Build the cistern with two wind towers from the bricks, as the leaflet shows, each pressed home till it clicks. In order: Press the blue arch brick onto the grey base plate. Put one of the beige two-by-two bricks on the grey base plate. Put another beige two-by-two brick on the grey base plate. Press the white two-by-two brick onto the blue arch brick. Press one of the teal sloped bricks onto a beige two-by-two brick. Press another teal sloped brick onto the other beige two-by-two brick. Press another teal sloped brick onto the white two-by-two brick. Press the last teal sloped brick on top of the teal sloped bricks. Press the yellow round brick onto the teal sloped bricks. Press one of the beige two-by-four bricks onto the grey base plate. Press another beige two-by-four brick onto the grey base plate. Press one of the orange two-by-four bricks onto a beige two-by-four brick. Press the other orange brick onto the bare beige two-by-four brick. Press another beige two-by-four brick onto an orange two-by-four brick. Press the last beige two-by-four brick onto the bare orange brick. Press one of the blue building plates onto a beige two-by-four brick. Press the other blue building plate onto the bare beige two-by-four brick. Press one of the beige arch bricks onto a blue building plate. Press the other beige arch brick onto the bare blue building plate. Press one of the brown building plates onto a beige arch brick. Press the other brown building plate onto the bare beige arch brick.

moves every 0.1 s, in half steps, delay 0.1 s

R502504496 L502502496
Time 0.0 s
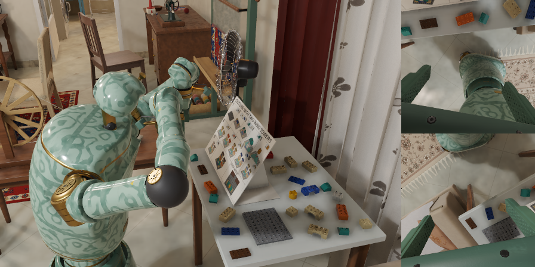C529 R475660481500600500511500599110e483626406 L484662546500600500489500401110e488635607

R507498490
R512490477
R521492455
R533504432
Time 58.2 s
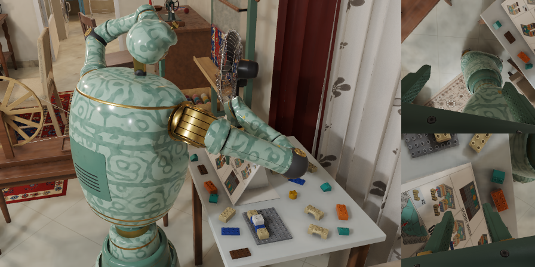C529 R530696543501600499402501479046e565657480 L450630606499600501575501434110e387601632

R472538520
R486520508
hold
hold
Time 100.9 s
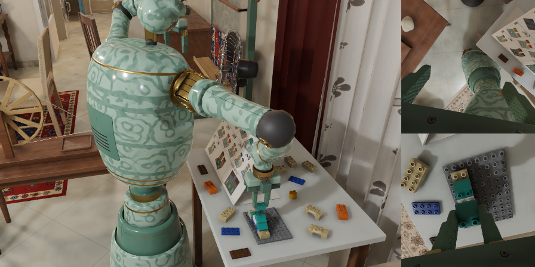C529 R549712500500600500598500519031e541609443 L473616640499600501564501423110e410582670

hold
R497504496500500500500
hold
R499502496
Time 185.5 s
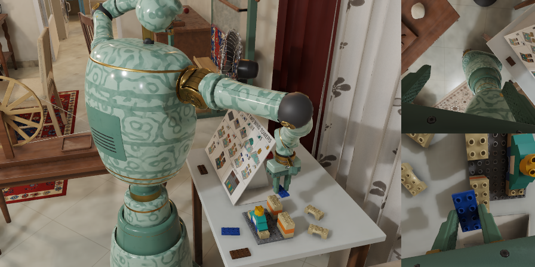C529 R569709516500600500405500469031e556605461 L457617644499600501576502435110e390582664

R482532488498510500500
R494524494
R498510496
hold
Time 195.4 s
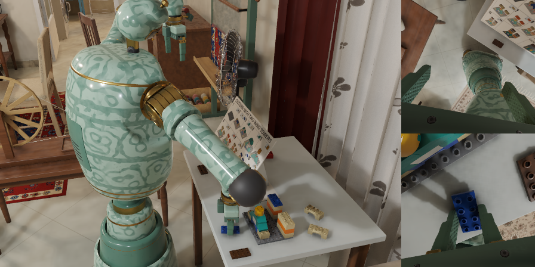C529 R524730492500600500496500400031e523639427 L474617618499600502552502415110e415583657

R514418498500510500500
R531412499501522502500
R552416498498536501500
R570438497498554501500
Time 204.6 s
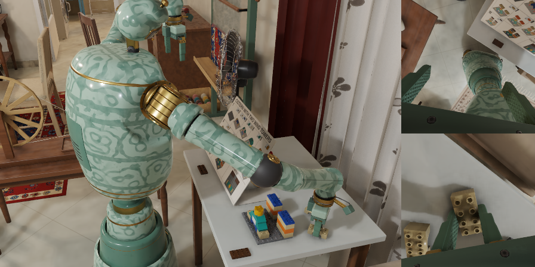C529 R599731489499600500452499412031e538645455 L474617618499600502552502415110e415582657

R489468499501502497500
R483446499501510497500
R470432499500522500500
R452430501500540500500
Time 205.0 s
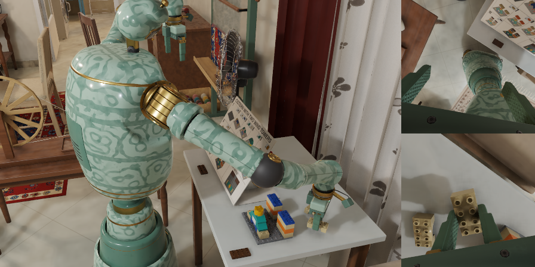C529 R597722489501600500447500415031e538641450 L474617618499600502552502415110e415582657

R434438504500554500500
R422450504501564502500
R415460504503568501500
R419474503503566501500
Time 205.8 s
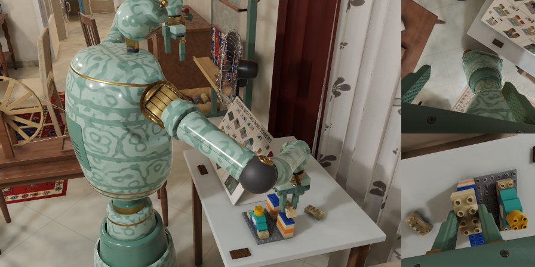C529 R571708491500600500403500475031e529632431 L473617618499600502552502415110e415582657

hold
hold
R496510499
R496518499
R497518497
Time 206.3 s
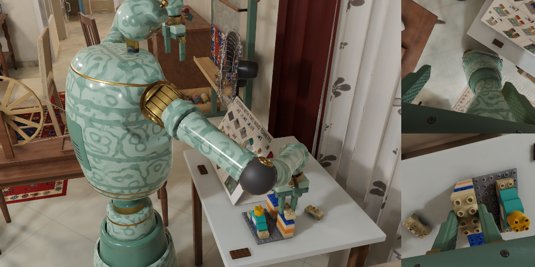C529 R571710491500600500403500476031e529633431 L473617618499600502552502415110e415582657

R499514496
hold
R497504497
R497504499500502500500
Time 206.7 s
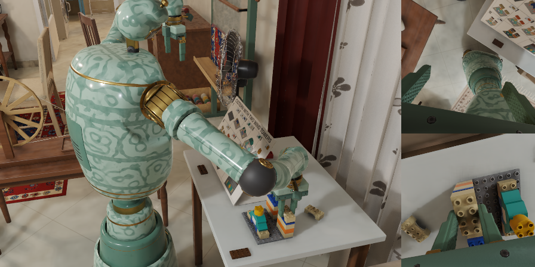C529 R571713491500600500403500476031e529634432 L473617618499600502552502415110e415582657

hold
R496502499
R493502498
hold
R496504495
R497508497
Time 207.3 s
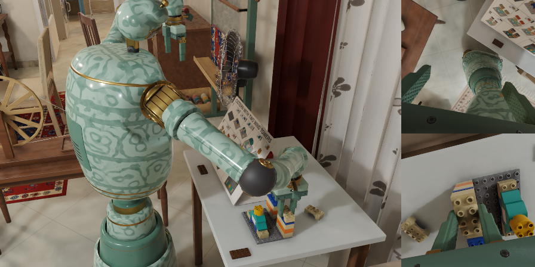C529 R571713491500600500403500477031e529634431 L474617618499600502552502415110e415583657

R499514496
R499518496
R497518497
hold
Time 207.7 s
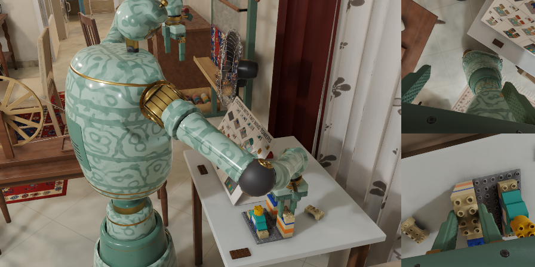C529 R571714491500600500403500477031e529635432 L473617618499600502552502415110e415582657

R497516497
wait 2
R497508497
R497500497500500500511
R497498497
R499496498
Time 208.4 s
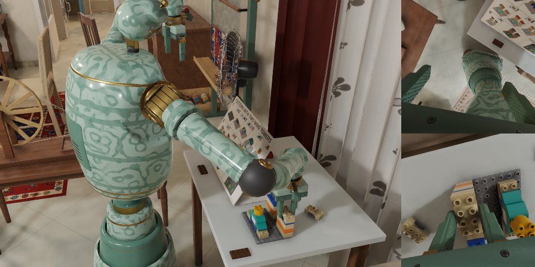C529 R571714491500600501403500477042e529635432 L474617618499600502552502415110e415583657

R499482498
R498466501500498500500
R502450508500492500500
R505442515500486500500
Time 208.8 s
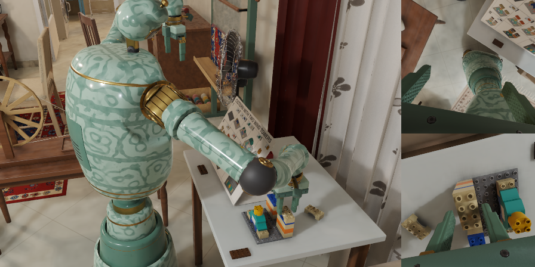C529 R571710492500600501403500476042e529633431 L474617618499600502552502415110e415582657

R505462517500484500500
R508492518500484500503
R515512522500482500500
R526518529500478500500
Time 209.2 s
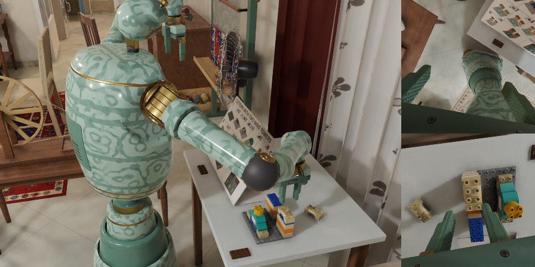C529 R573701496500600501406500465043e531631433 L473617618499600502552502415110e415582657

R546528540500474500500
R568536548499472498500
R578540547499474498500
R579540544499478498500
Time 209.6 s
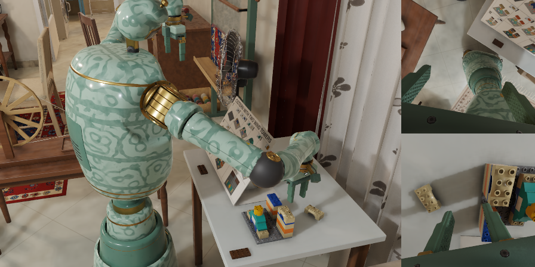C529 R583707504499600500415499448045e537637445 L473617618499600502552502415110e415582657

R568542537499482498503
R556544531501486497500
R533542517501490497500
R510536505
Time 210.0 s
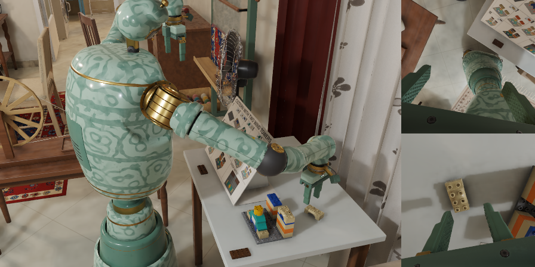C529 R599716513498600500423499436048e543642465 L474617618499600502552502415110e415582657

R497522499
hold
R495500497
hold
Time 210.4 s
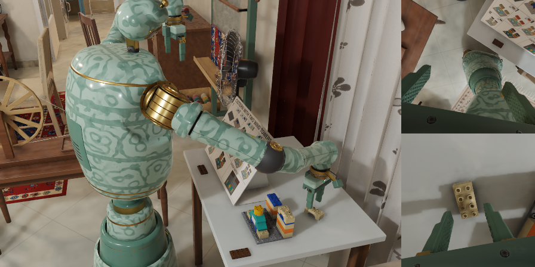C529 R601722514499600500424499435048e543644470 L474617618499600502552502415110e415582657

hold
R496508495
R496520493
R492528496500498500500
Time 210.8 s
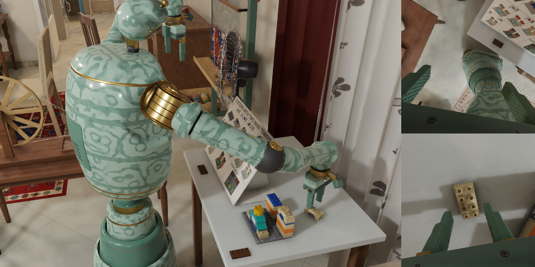C529 R602722514499600500424500435048e543645471 L473617618499600502552502415110e415582657

R492532501
R492528501
R489520499
R487508500
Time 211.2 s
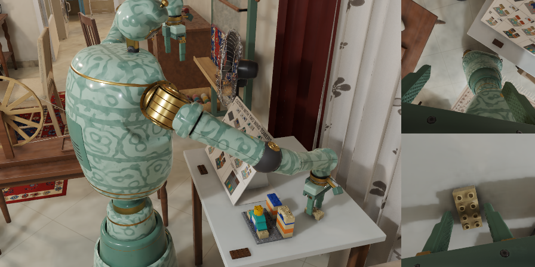C529 R603729514499600500424499435048e542647476 L474617618499600502552502415110e415582657

hold
hold
R487494504502498499460
R485494505502498499460
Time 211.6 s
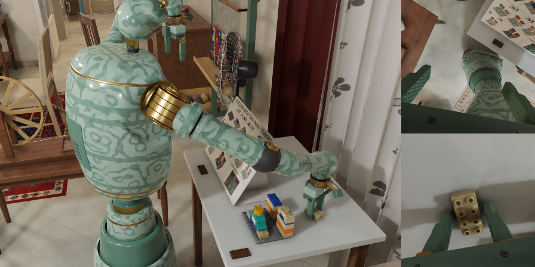C529 R603731514499600500424499435048e542648477 L474617618499600502552502415110e415582657

R485492507502498499460
R487492504502498499490
R487490506503498497490
R484480503501500497490
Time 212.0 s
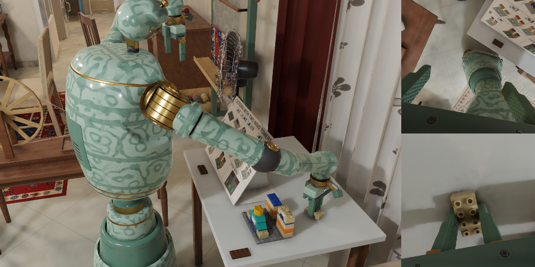C529 R603731513499600500424499435031e542648477 L474617618499600502552502415110e415582657

R479466500500504500500
R459450504502510499500
R436440510504516499500
R418442507502524499500
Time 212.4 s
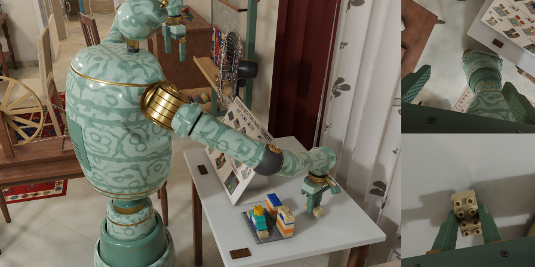C529 R599725513500600500421500439031e542646468 L474617618499600502552502415110e415583657

R413446502501532502500
R411450503501534502500
R411454503501532502500
R412464501501532502500
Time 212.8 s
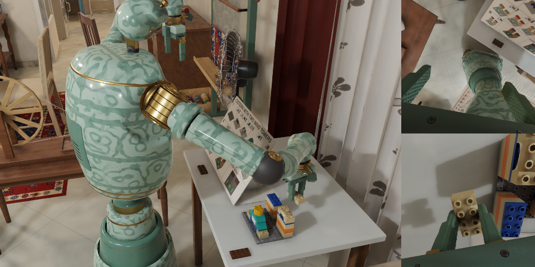C529 R582712514501600500410501457031e539642452 L474617618499600502552502415110e415583657

R422478499501528502500
R446502500501518502500
R471520501501510502500
R487518500
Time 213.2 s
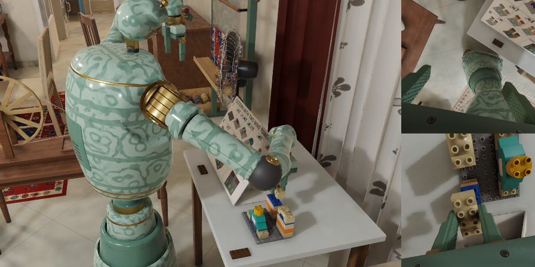C529 R566707514501600500403501475031e536641445 L473617618499600502552502415110e415582657

hold
hold
hold
R499512496
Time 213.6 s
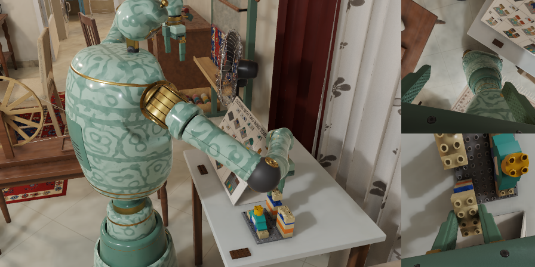C529 R565710515500600500403500477031e535642445 L473617618499600502552502415110e415582657

R499520496
R497518497
R497512497
R499508496
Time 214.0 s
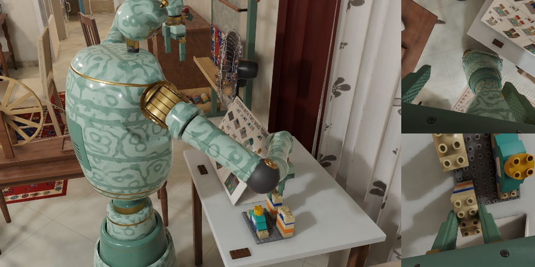C529 R565713514500600500403500477031e535643446 L474617618499600502552502415110e415582657

R499504498
R500504500500500500500
R498504501
R496504499
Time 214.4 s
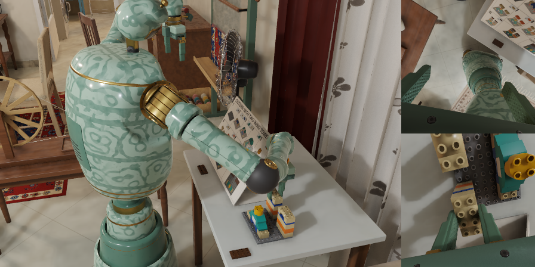C529 R565713514500600500403500477031e535644446 L473617618499600502552502415110e415582657

R494504500
R493504498
R494504495
R496508495
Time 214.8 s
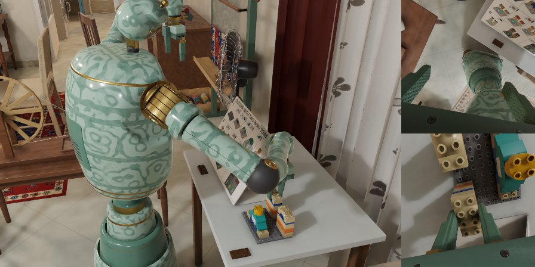C529 R565713514501600500403501477031e535644446 L474617618499600502552502415110e415582657

R497514497
R497518497
R497518497
R497516497
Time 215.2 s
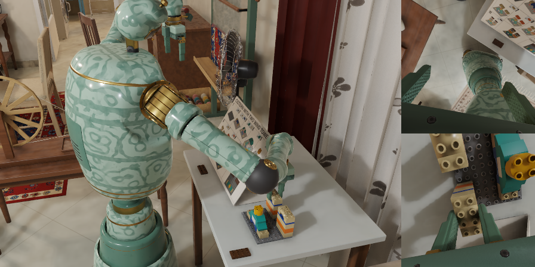C529 R565714514500600500403500477031e535644446 L473617618499600502552502415110e415582657

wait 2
R497508497
R497500497500500500511
hold
R497498499
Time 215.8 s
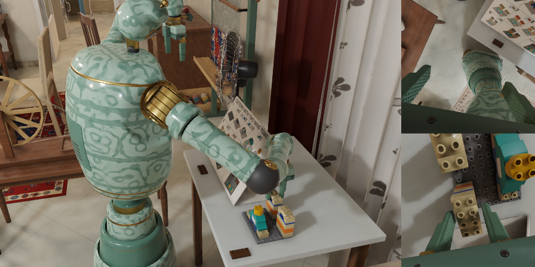C529 R565714514500600500403500477042e535644446 L474617618499600502552502415110e415583657

hold
R497498499
R497484499
R496466495
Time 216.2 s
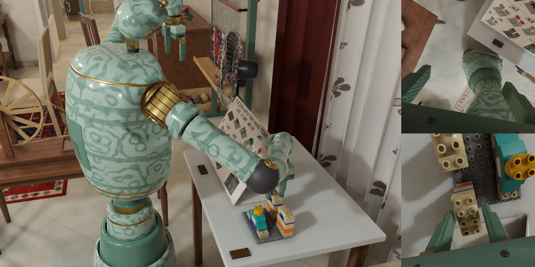C529 R565713514500600500403500477042e535644446 L474617618499600502552502415110e415582657

R488448487500498500500
R478440476500494500500
R471460469500490500500
R468488466500488500500
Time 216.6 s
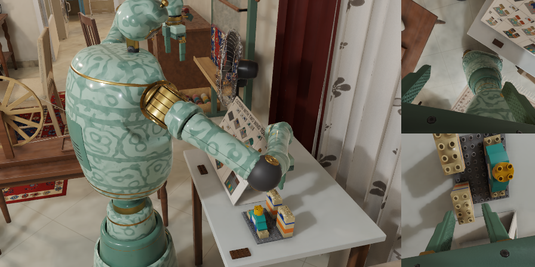C529 R562702511501600500404501474042e535638441 L474617618499600502552502415110e415582657

R470502472501490502500
R469506476501490502500
R455510478500478500500
R437514480500464500500
